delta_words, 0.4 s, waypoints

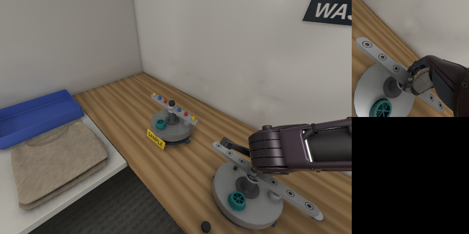R 216 383 240, 0 100 0, 72 0 70, 24, tips 13 20 104, 20 57 105, 5 57 105, -9 36 47, -18 35 43. Base. Camera 538, 0 63 78, 100 0 0

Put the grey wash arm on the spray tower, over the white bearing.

R down 10 close 15t502521494i499489497m499490496r500500500l500500500
